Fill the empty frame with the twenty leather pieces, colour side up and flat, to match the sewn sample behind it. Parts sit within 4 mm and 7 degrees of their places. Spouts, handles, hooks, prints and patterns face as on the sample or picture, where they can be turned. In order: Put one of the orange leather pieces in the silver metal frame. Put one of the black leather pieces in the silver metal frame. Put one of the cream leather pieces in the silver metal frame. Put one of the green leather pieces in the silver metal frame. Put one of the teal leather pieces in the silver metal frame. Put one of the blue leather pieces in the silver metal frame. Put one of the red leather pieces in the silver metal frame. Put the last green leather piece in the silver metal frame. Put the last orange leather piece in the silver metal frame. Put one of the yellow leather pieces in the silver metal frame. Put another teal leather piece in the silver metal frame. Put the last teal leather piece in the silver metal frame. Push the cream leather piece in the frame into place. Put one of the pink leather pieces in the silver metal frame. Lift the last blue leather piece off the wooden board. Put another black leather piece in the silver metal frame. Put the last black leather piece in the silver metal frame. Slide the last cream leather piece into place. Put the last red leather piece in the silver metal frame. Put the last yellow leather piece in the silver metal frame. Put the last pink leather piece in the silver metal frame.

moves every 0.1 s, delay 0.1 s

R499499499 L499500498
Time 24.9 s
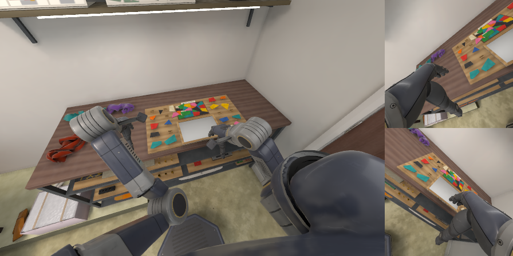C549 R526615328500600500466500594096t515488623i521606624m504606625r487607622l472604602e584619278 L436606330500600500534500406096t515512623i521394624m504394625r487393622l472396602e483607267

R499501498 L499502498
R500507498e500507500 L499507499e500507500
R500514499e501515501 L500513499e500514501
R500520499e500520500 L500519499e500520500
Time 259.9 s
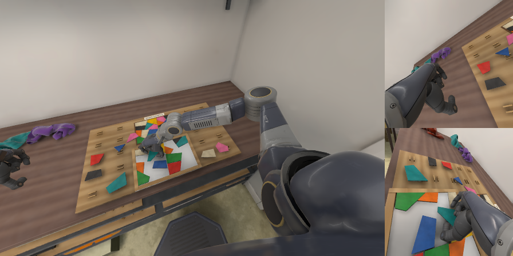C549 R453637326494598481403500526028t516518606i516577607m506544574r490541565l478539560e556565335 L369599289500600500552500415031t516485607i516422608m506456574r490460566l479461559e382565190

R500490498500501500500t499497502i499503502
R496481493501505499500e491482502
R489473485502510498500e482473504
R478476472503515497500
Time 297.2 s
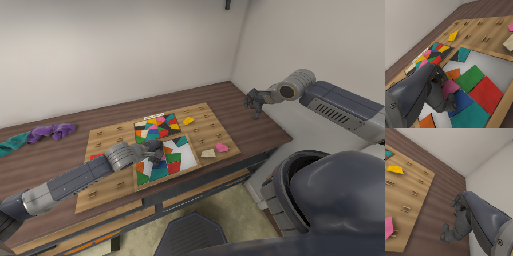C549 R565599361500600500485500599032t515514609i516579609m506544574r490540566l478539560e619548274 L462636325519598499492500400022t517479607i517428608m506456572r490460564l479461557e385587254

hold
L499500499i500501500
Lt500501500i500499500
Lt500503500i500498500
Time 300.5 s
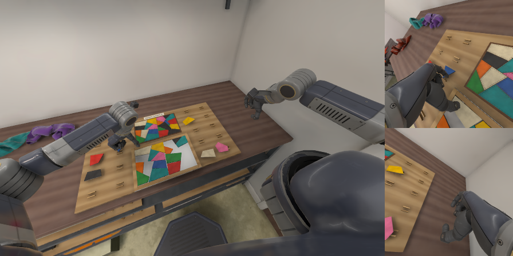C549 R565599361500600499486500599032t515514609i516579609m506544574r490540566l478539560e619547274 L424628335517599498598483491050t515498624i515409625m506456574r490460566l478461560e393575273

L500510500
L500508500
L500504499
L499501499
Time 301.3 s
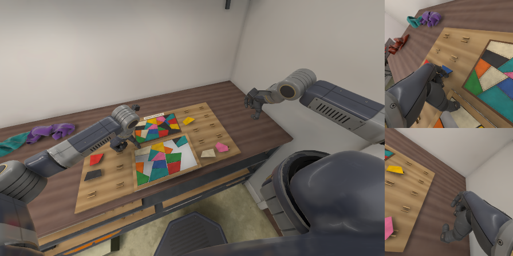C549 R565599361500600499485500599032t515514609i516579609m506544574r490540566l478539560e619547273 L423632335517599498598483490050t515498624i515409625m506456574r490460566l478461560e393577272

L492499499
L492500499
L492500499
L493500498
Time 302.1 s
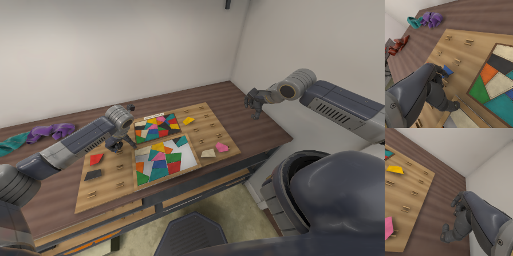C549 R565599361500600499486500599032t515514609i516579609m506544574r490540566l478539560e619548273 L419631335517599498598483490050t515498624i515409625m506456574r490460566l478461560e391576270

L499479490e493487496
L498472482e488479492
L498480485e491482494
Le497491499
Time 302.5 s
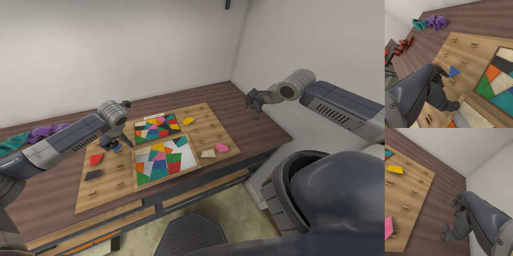C549 R565599361500600500485500599032t515514609i516579609m506544574r490540566l478539560e619548274 L418623330517599499598483490050t515498624i515409625m506456574r490460566l478461560e387569268

hold
hold
hold
hold
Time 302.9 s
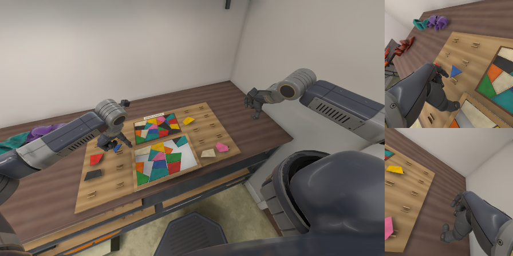C549 R565599361500600499485500599032t515514609i516579609m506544574r490540566l478539560e619547273 L418622330517599498598483490050t515498624i515409625m506456574r490460566l478461560e387568268

L501503501500505500500
L503508503500510500500
L503512504500511499500
L502514503500510499500
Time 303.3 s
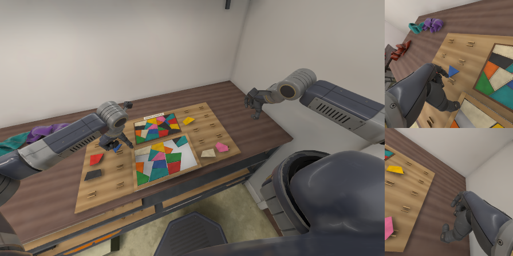C549 R565598361500600500485500599032t515514609i516579609m506544574r490540566l478539560e619547274 L419625332517599496596483479050t515498624i515409625m506456574r490460566l478461560e387569267

L501509501500506500500
hold
hold
hold
L500505500501500500500
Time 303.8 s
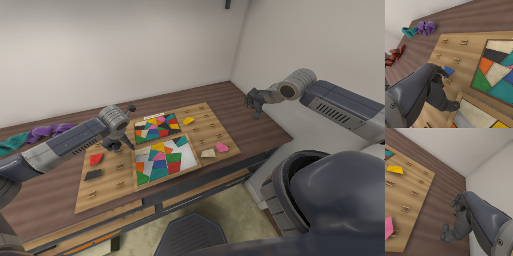C549 R565598361500600500486500599032t515514609i516579609m506544574r490540566l478539560e619547274 L420628332516599495595483474050t515498624i515409625m506456574r490460566l478461560e387570267

L500511501501499500500
L499511501
L499508500
hold
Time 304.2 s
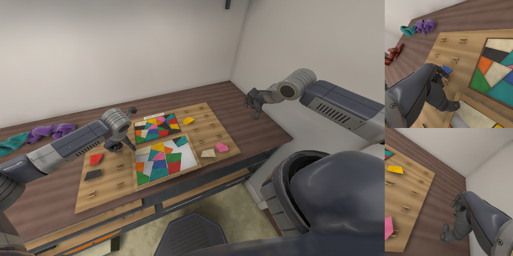C549 R565599361500600499485500599032t515514609i516579609m506544574r490540566l478539560e619547274 L420631333516599496595483475050t515498624i515409625m506456574r490460566l478461560e388572267

hold
L498500499
L496500500
L494499500
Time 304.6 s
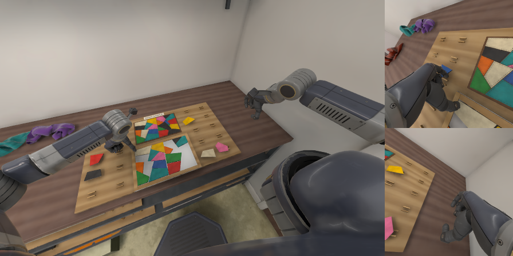C549 R565599361500600500486500599032t515514609i516579609m506544574r490540566l478539560e619547274 L419633333516599496595483475050t515498624i515409625m506456574r490460566l478461560e388573267

L493499500
L492499500e498496498
L492500500
L492500500
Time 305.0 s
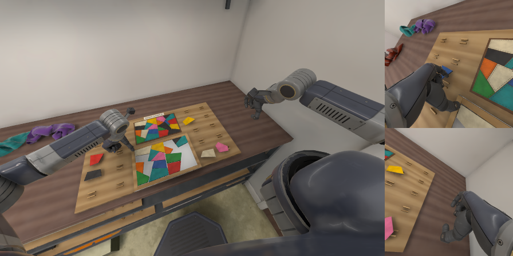C549 R565599361500600499486500599032t515514609i516579609m506544574r490540566l478539560e619548274 L416633334516599496595483475050t515498624i515409625m506456574r490460566l478461560e387572266

L493500500
L495499500
L498498499
L500495499
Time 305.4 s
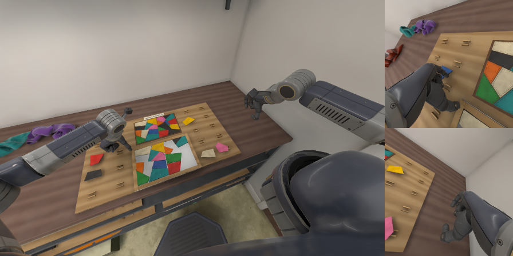C549 R565599361500600499485500599032t515514609i516579609m506544574r490540566l478539560e619548274 L414633334517599496595483475050t515498624i515409625m506456574r490460566l478461560e386572265

L501490497
L498479489
L495472483e489485488
L496481486e493489492
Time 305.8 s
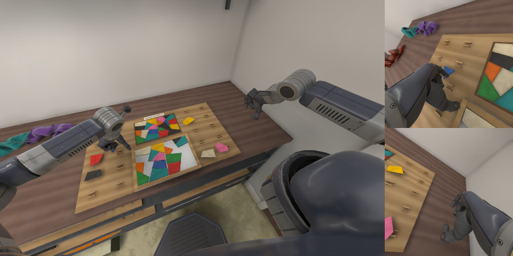C549 R565599361500600499485501599032t515514609i516579609m506544574r490540566l478539560e619548273 L413626331516599496595483475050t515498624i515409625m506456574r490460566l478461560e383569262

L499493494
hold
hold
hold
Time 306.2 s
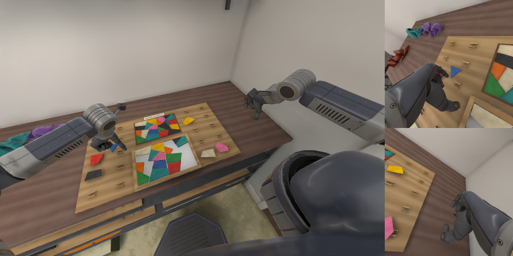C549 R565599361500600500485500599032t515514609i516579609m506544574r490540566l478539560e619548274 L413623329516599496595483475050t515498624i515409625m506456574r490460566l478461560e383568262

L499498499502506500500t500498499i500504496
L497496500503514501500t500493494i500511485
L494497503504521501500t500494492i500505492
L492500505505528501500i500503492e489496478
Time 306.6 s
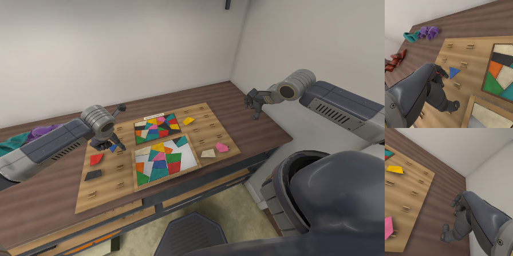C549 R565599361500600499485500599032t515514609i516579609m506544574r490540566l478539560e619548274 L412622330515599497591485461040t516492621i515419616m506456574r490460566l478461560e380567257

L491502506505533502500t499496492i500501496e487497472
L491503506505535502500t499496497i500502499e489502471
L491504506505536501500t500491498i501508499m500500498r500499498l500500498e491504471
L491505506505536501500t500498498i500501500m500501500r499500500l501500500e492502472
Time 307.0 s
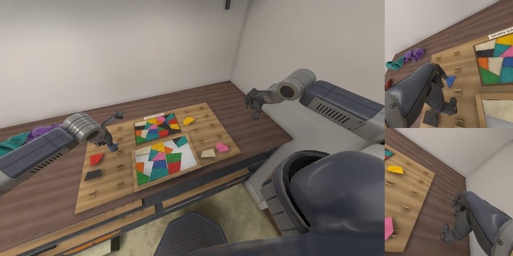C549 R565599361500600500485500599032t515514609i516579609m506544574r490540566l478539560e619548274 L408623333511599497561491421034t515487613i515420612m506456574r490460566l478461560e376567245

L491506505505536502500t501495499i501505498m500500499r500500499l501500499e495502478
L492507505504536502500t501491498i501508497m500500497r500500497l501499498
L492507506504536502500t500503497i500497499m500500501r500500501l500500501
L492507506504535502500i499493500m500500502
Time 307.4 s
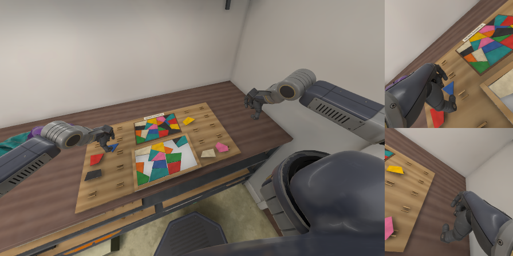C549 R565599361500600500485500599032t515514609i516579609m506544574r490540566l478539560e619548274 L405626335507600497518496402024t516481612i516427610m506456572r490460564l479461558e374568238

L492507505503535502500r500500502
L493507505503535503500
L495508504502533503500
L496508502502530502500e507512517
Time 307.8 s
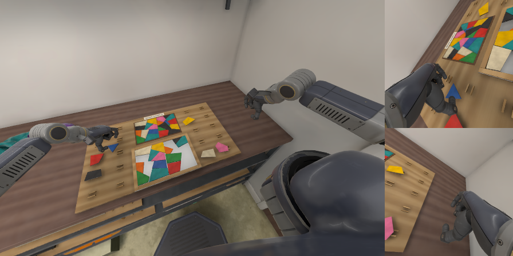C549 R565599361500600500486500599032t515514609i516579609m506544574r490540566l478539560e619548274 L401630339503600499460501408033t515486609i515420610m506456574r490460566l479461560e376576240

L498507501501524502500e506507515
L499505500501516502500e504503511
L500502499501509501500
hold
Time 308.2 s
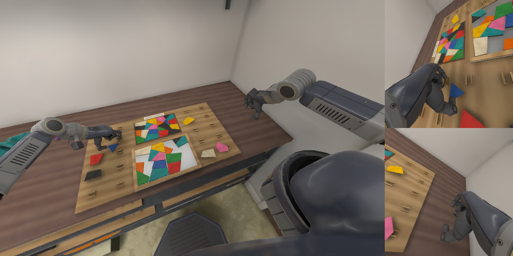C549 R565599361500600499485500599032t515514609i516579609m506544574r490540566l478539560e619548274 L400633339501600500435501424033t515487609i515420610m506456574r490460566l479461560e378577244

hold
L500505498500500501500
L500510498
L499512498
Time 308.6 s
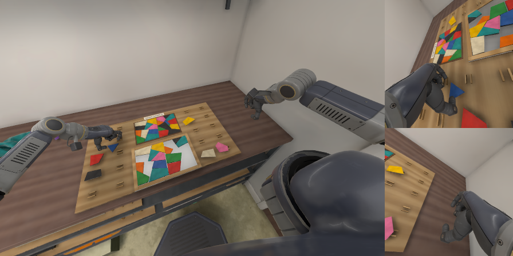C549 R565599361500600500485500599032t515514609i516579609m506544574r490540566l478539560e619548274 L400634339500600501433500426033t515487609i515420610m506456574r490460566l479461560e378578245

L499511498
L500507498
L500504499
hold
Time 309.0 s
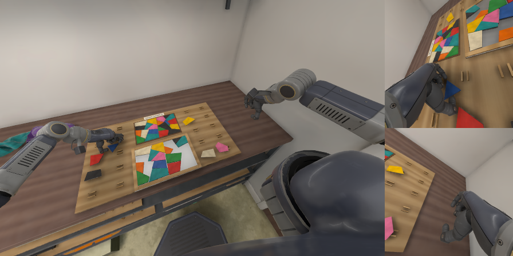C549 R565599361500600499485500599032t515514609i516579609m506544574r490540566l478539560e619548274 L400638339500600501433500426033t515487609i515420610m506456574r490460566l479461560e379581244

hold
Lt500498499i500501499
Lt500496499i500503499m500500499l500500499
Lt501494499i501506499m500500497r500500497l500500498
Lt501492498i501508498l501500497
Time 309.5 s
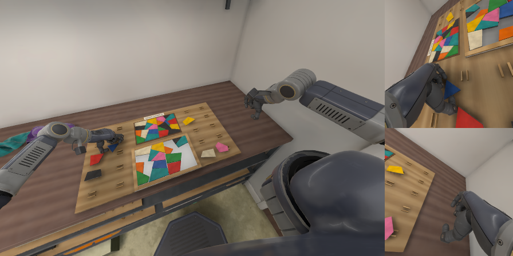C549 R565599361500600499485500599032t515514609i516579609m506544574r490540566l478539560e619548274 L400639339500600501433500426031t515485608i516421609m506456574r490460566l479461560e379581245

Lt500502500i500498500m500500501r500500501l500500501
Lt500504499i500496499
Lt500504500
Li500499499m500500501
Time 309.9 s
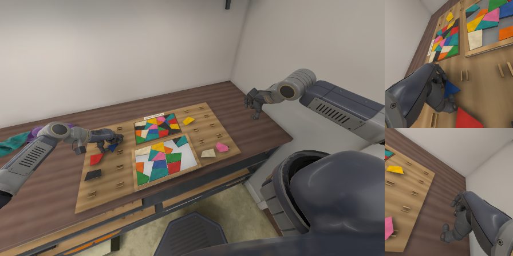C549 R565599361500600500486500599032t515514609i516579609m506544574r490540566l478539560e619548274 L400639339500600501433500426028t516483607i516423608m506456573r490460565l479461559e379581245

hold
L500502499
L500504499t500498499i500504500
Lt500496499i500505500
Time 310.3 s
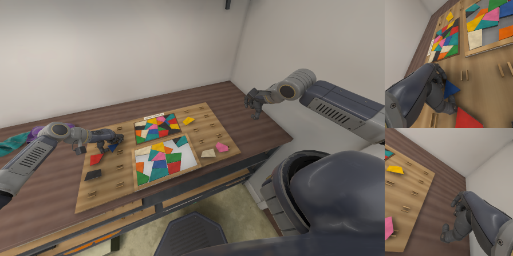C549 R565599361500600500485500599032t515514609i516579609m506544574r490540566l478539560e619548274 L400639339500600501433500426030t516484607i516422607m506456574r490460566l478461560e379581245

Lt500497499i500501500
Lt500498500m500500499r500500499l501500499
L500501498m500500498r500500498l501500498
hold
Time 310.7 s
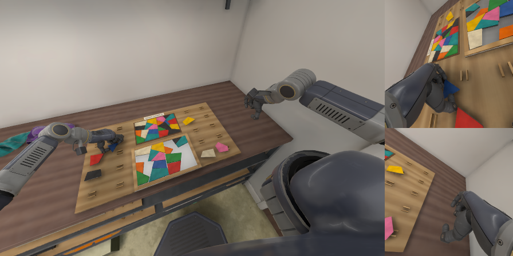C549 R565599361500600499485500599032t515514609i516579609m506544574r490540566l478539560e619548274 L400640339500600501433500426025t516481606i516424607m506456573r490460565l479461559e379582245

Lm500500498
L500500499i500501500
Lr500500499
hold
L500497499
L500494499
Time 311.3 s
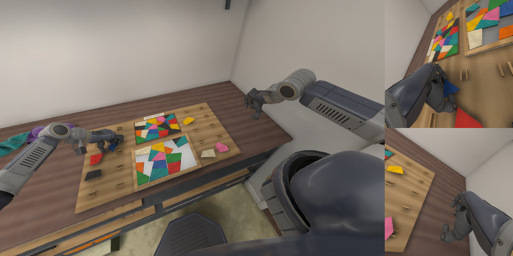C549 R565599361500600500485500599032t515514609i516579609m506544574r490540566l478539560e619548274 L400640339500600501433500426025t516481606i516424607m506456571r490460564l479461558e379581245

L500492499
L500490499
L500489499
L500489499
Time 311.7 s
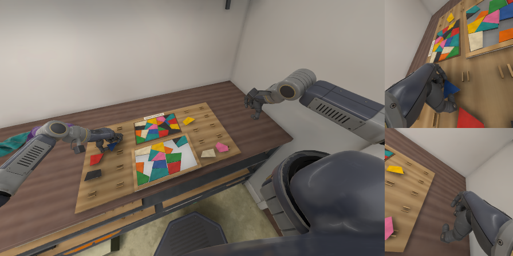C549 R565599361500600500485500599032t515514609i516579609m506544574r490540566l478539560e619548274 L400636339500600501433500426025t516481606i516425607m506456571r490460563l479461558e379580244

L500490499e498492503
L500491499
hold
hold
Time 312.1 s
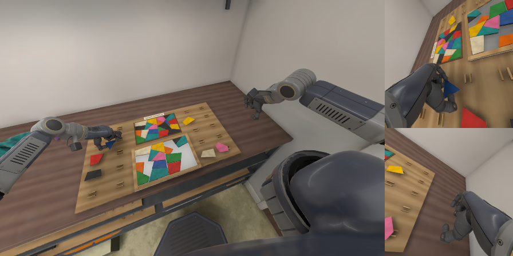C549 R565599361500600500485500599032t515514609i516579609m506544574r490540566l478539560e619548274 L400632339499600500433500426025t516481606i516425607m506456571r490460563l479461558e378577244

L500499499
hold
L501498499
L507492498500497500500
L515485498500494500500
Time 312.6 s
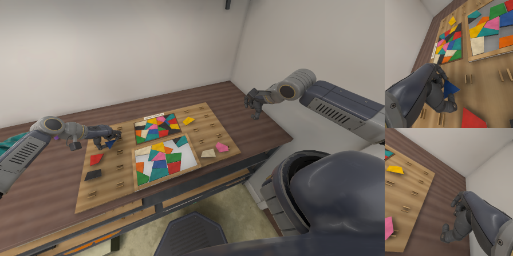C549 R565599361500600499485500599032t515514609i516579609m506544574r490540566l478539560e619548274 L400632339500600500433500425025t516481606i516425607m506456571r490460563l479461558e378577244

L529484497500490500500
L544487496500487499500e496485499
L554490495500484499500
L559494495499483498500
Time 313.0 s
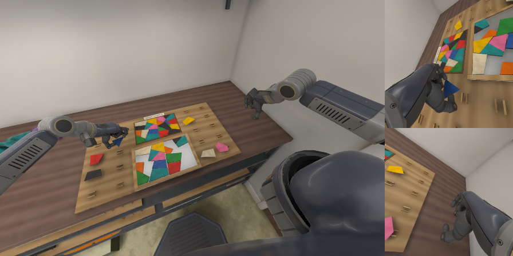C549 R565598361500600500485500599032t515514609i516579609m506544574r490540566l478539560e619547274 L418625338500600500450500414025t516481606i516425607m506456571r490460563l479461558e376570244

L561498495500482498500
L560500494500482498500
L560502494500482498500
L560504495499482498500e523508543
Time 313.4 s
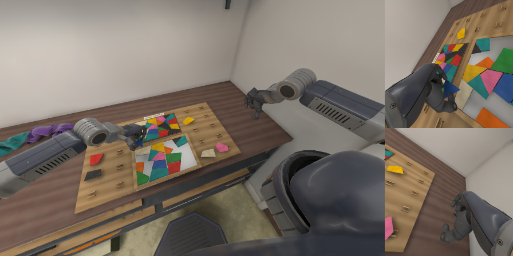C549 R565598361500600500486500599032t515514609i516579609m506544574r490540566l478539560e619547274 L445625336502600500473501404025t516481606i516425607m506456571r490460563l479461558e380567256

L560506496499482499500
L558509496500482499500
L552511496500483499500e541517542
L543512496500486499500e540514534
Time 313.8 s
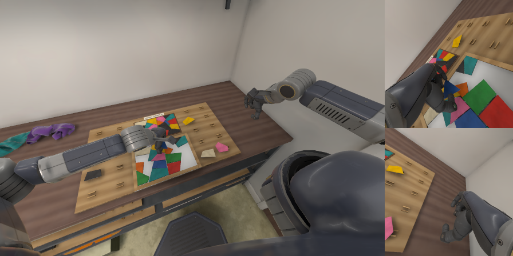C549 R565599361500600499486500599032t515514609i516579609m506544574r490540566l478539560e619547274 L470629335504600500499500400025t516481606i516425607m506456571r490460563l479461558e395574276

L530513496500489499500e530512522
L517514497500493499500
L507508498500496499500
hold
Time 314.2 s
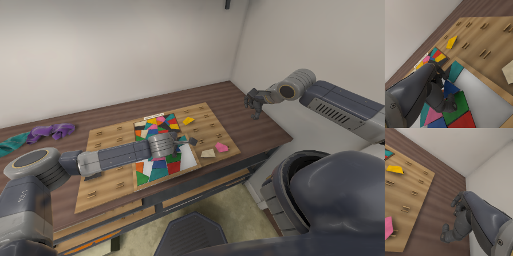C549 R565599361500600499486500599032t515514609i516579609m506544574r490540566l478539560e619548274 L480634334505600500511499401025t516481607i516425607m506456571r490460563l479461558e405579282

hold
L499500499
hold
L499502500501501499500
L499503500
